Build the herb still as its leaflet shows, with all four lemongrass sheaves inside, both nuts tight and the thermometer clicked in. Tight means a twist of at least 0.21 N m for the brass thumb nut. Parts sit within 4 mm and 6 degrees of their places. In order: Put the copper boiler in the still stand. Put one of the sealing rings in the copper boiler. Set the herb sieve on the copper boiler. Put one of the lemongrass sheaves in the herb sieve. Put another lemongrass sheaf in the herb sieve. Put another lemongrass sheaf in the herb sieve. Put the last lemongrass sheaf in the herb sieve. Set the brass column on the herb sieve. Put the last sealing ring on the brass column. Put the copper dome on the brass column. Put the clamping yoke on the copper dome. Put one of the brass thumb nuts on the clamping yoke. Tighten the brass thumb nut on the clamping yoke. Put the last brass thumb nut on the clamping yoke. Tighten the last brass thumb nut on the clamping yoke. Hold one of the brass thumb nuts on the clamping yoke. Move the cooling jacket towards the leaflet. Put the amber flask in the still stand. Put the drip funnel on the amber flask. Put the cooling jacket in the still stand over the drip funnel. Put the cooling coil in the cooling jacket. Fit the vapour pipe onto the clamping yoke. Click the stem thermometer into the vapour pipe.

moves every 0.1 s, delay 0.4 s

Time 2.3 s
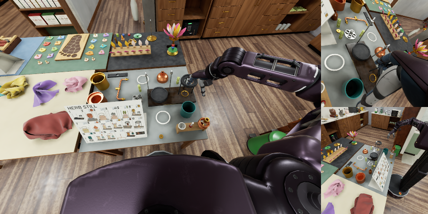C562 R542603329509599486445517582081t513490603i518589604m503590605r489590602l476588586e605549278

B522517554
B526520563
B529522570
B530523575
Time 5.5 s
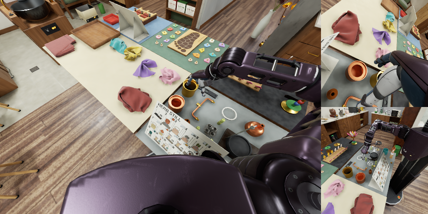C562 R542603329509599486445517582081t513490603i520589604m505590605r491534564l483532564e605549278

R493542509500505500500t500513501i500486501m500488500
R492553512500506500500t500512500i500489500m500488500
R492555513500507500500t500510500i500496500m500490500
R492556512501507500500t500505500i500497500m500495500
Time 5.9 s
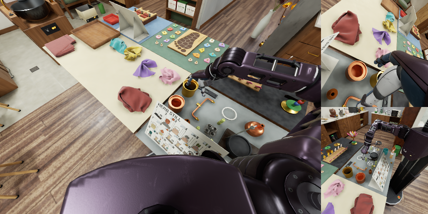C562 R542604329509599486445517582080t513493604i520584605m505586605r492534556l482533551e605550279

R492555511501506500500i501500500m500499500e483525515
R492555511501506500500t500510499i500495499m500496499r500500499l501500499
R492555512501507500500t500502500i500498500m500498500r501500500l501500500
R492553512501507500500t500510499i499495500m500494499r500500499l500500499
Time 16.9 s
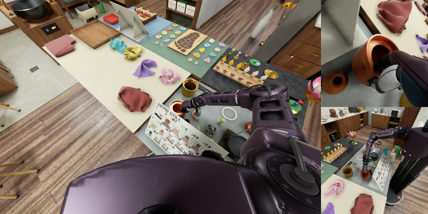C562 R543671330517598492411519542001t513532604i520549604m506543605r491536547l482535543e586573294

hold
R500474496501505501500e514483495
R502450494502510501500e527472486
R502438494503512501500
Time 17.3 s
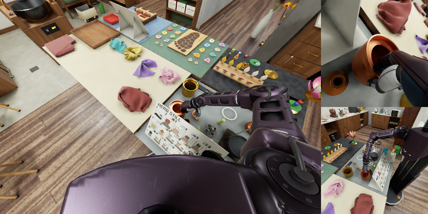C562 R543671330516598493411518542001t512532604i520548604m506543605r491536547l482535543e587574293

R503439493502512501500
R502439494502512501500
R502439495501512501500t505532481i498491497
R501440495501512501500
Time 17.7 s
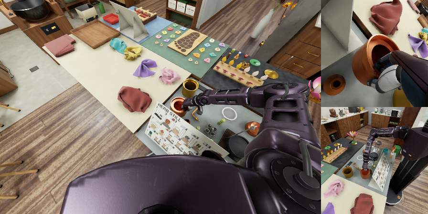C562 R544655329515599493416517552001t512532604i520548604m506543605r491536547l482535543e595565288

R502438494502512501500
R502439494502512501500
R502439494502512501500e510480483
R502439494501512501500
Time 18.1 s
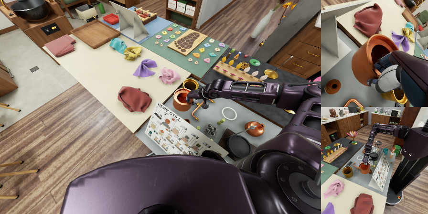C562 R545631327514599492427515566001t512532604i519549604m506543605r491536547l482535543e604555279

R502444495501511500500
R501464496501507500500
hold
hold
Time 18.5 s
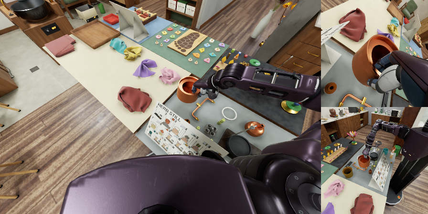C562 R547606325512599492439513578001t512533604i519549604m506543605r491536547l482535543e609547271

R498498500
hold
B500499494
Ri499489496m498483489 B501498484
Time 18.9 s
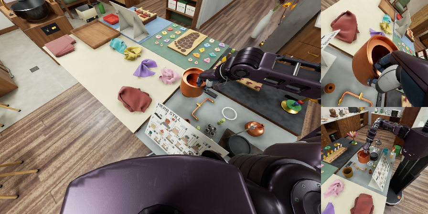C562 R547597324512599492444513582001t513533604i519549604m506543605r491536547l482535543e609545269

B501496471
B501494460
B501492450
R500498498 B502491440
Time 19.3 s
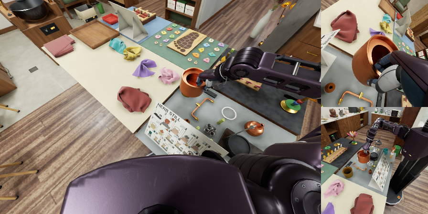C562 R547597324512599492444513582001t513533604i519549604m506543605r491536547l482535543e610545269

B502491432
B502490426
R498498499 B502489422
B502488420
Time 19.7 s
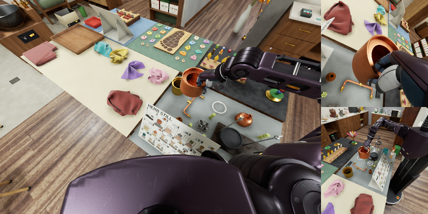C562 R547597324512599492444513582001t512532604i519549604m505543605r491536547l482535543e608545271

B502488419
B502488420
B502489423
B502490428
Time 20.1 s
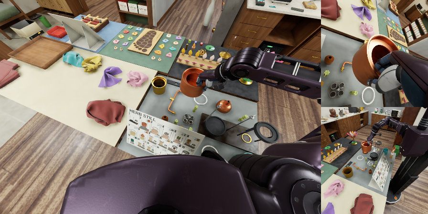C562 R547597324512599492444513582001t512532604i519549604m505543604r491536547l482535543e607545272

B502491436
B502492444
B502493454
B501495464
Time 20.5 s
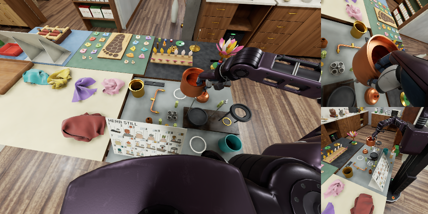C562 R547597324512599492444513582001t512532604i519549604m505543604r491536547l482535543e609545269

B501497476
B500498488
hold
hold
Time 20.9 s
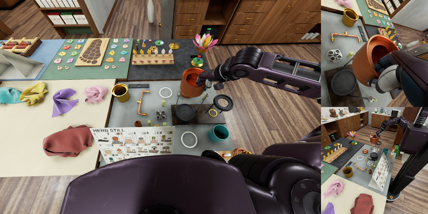C562 R547597324512599492444513582001t512532604i519549604m505543604r491536547l482535543e608545271

hold
hold
R498520499501503501500
R496543498501506501500
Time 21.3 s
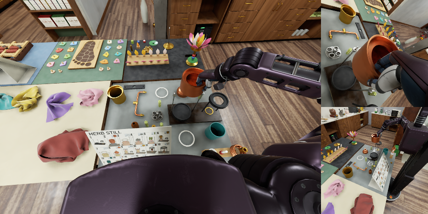C562 R547597324512599492444513582001t512532604i519549604m505543604r491536547l482535543e609545270

R495555497501507500500
R495554498501507500500
R495555497501507501500
R495554497501507501500
R496555497501507501500e488523514
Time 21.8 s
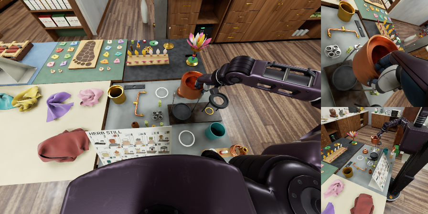C562 R547609324511599491449513585001t512532604i519549604m505543604r491536547l482535543e608550272

R496554498501506501500e487525513
R495552498502506501500
R495550497502506500500
R497544497501505500500
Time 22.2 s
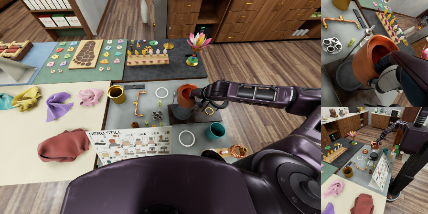C562 R545633324510599490458514590001t512532604i519549604m505543604r491536547l482535543e604559278

R497535498501504501500
R498520498
hold
hold
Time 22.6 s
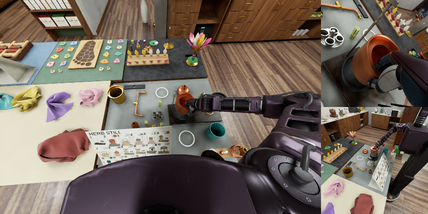C562 R544652323509599489465513593001t512532604i519549604m505543604r491536547l482535543e599569281

Ri499490496
hold
hold
R499498500
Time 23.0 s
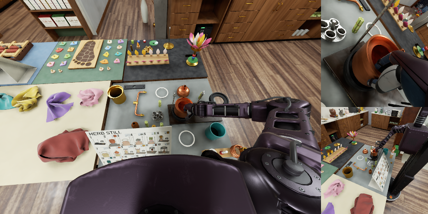C562 R543663323508599489468513594001t512532604i519549604m505543604r491536547l482535543e596575282

R500498501
hold
hold
R499497499
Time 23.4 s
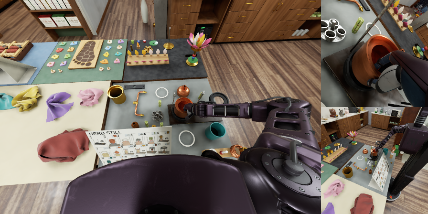C562 R544663323508599489468513594001t512532604i520549604m505543604r491536547l482535543e596575282

hold
R499500499i499491497
R500504498
R500507498
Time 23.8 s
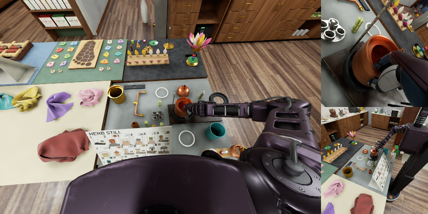C562 R544663323508599489468513594001t512532604i520549604m505543604r491536547l482535543e596575282

R499507499
R499508499
R499508499
R499505499
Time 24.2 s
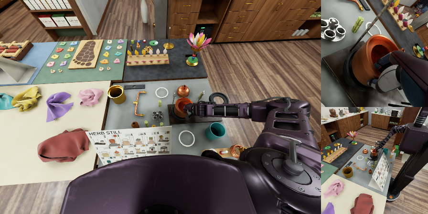C562 R544664323508599489468513594001t512532604i520549604m505543604r491536547l482535543e596576282

R499501499
R499499500
hold
hold
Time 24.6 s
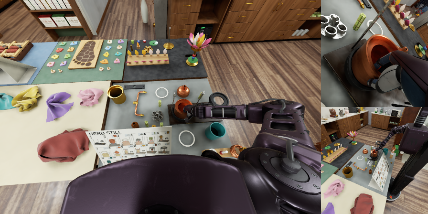C562 R544668323508599489468513594001t512532604i520549604m505543604r491536547l482535543e595578282

R499500499t502518492i499495498m499491495
Rt500499500i500499500m500499500
R499500499500500499500t500498500i500502500m501502500
Rt500497500i500504500m500504500
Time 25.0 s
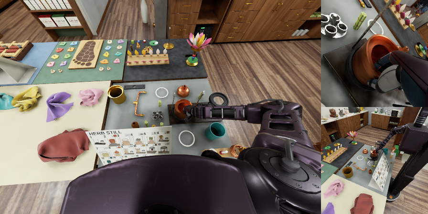C562 R544669323508599489468513594002t512532604i520549604m504543604r491536547l482535543e594579282

Rt500490500i501511501m500514500r500500501l500500501
Rt501477500i500523501m500522500r500499505l500499504
Rt501482501i500516501m501519501r500499504l500499503
Rt501490500i499506500l501498503
Rt500498500r501498504l501499503
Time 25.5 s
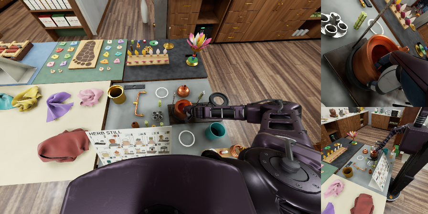C562 R544669323509599489468513594009t512529604i520552604m505547605r491536547l482535543e594579282

Rm500501500r501498505l501499503
Rl500500502
Rr500500504l500500501
Rr499501504l500500501
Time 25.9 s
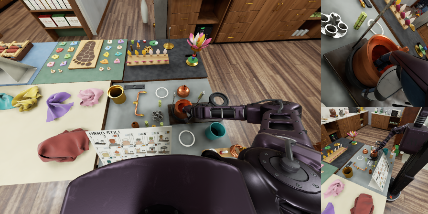C562 R544669323509599489468513594046t513510604i520569605m505568606r491535551l482533546e594579282

Rr499501505
R500502500r499501505
Rr500502505
hold
R500491499t500492500i500508500m500508500e504492501
R500471500e510480500
R500467489501502501500r499500500e515481491
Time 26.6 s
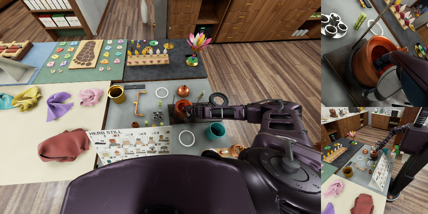C562 R544668323509599490468513594046t513510604i520568605m505568606r492533555l482532550e595579283

R500483468502505502500r500499497e516494480
R501499453503508503500i500501500r500500498e514506473
R501506448504509503500r500500498e512510472
R501512447503508502500r500500499
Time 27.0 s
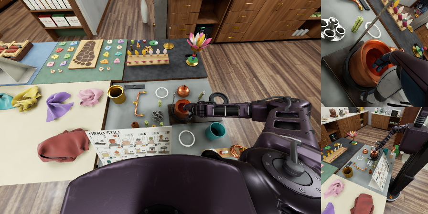C562 R544661323509599490468512594059t512503605i520575605m505575606r492535559l482532550e596575282

R501519449503508502500i500496500
R501527458503509502500i500499500
R499536469503508502500
R499539482502507502500
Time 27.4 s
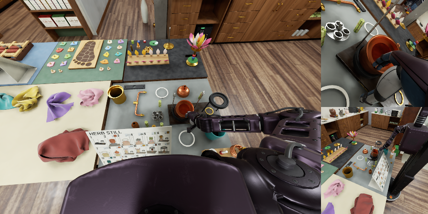C562 R545661302504600495480506598064t512502604i520578605m505579605r491534556l482532550e603577270

R499536492502505501500e486523498
R499526497501503501500
R499512499
hold
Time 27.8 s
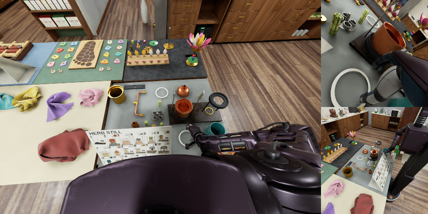C562 R545674289500600499491501600062t512502604i520577605m505576606r492534556l482532550e600588264

hold
R499508500500500499500
R499517501
R499520500
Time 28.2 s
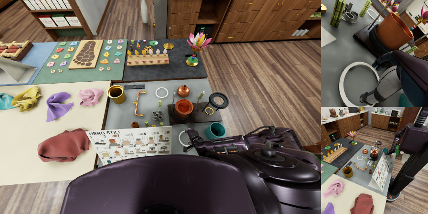C562 R545681288499600500494500600062t512502604i520577605m505576606r492534556l482532550e597592264

R500517500
R499512500
R499508500
hold
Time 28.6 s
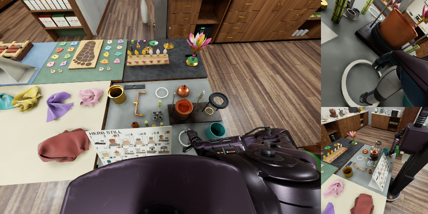C562 R545687288500600500494500600062t512502604i520577605m505576606r492534556l482532550e594595264

Rm500501500
hold
hold
Rt500491500i500509500m500511500
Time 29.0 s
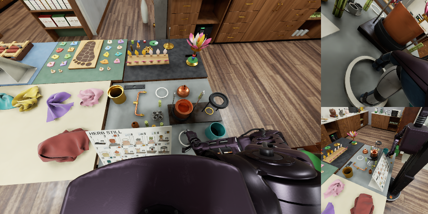C562 R545690289500600500494500600062t512502604i520577605m505576605r492534556l482532550e593597264

Rm500513500
Rm501514500
Rt500493498i500505499m501513500
Rt500491498m501513500
Rt500489497i500505499m500513499
Rt501487497m500514499
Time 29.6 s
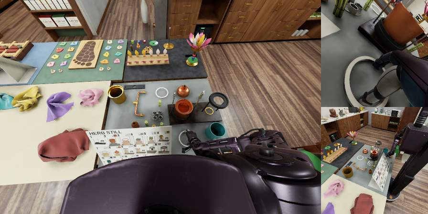C562 R545690288500600500494500600069t512499606i520582606m505580605r492534556l482532550e593597264

Rt501486496m500514498
Rt501484495i500505498m500515498
Rt501483495m500516498
Rt501481494m500516497
Ri500506498m500517497
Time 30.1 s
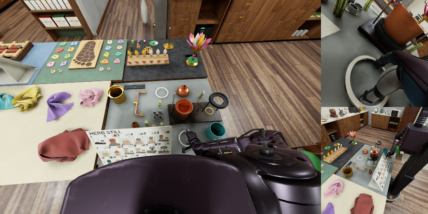C562 R545690288500600500494500600070t512501606i520584606m505582606r492534556l482532550e593597264

Ri501507497m500518496
Rt502482495i501508497m500519497
R500500501i501508496m500519496
R500496501t502481495i501508496m499520496
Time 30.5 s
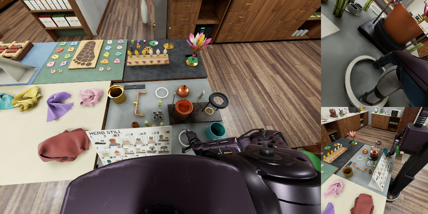C562 R545690289500600501494499600070t513500605i520583606m506581606r492534556l482532550e593597264

R499489501i501508495m499520495
R499480500i501509495m499520495e509488503
R499481500t502480494i501509495m499520495e508488503
R499490500t502479493i501507497m499520495e504494502
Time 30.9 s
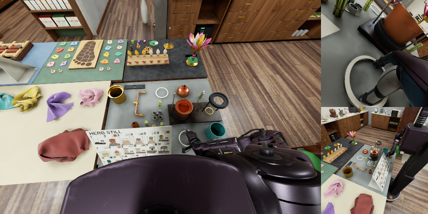C562 R545689288500600500494500600070t513501605i520584606m506583606r492534556l482532550e593597264

Rt501478493i500506499m498520495
Rt502476493i500505500
Rt502476493i500504500
Rt502475492i501506499m498519494
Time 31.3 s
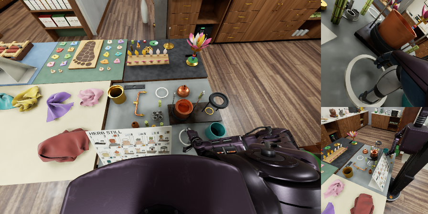C562 R545683289500600500494500600071t514503605i520586603m506585606r492534556l482532550e596593265

Rt504474491
Rt503474491m498520494
Rt500474491
Rt498473490
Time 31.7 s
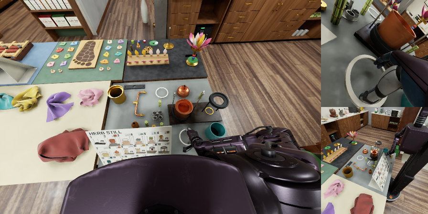C562 R545683288500600500494500600071t514503606i520586605m505585606r492534556l482532550e596593265

Rm498521494
Rt499473490m498522494
Rt501472489i502507497
R499488500t501467486i502511496m498527492
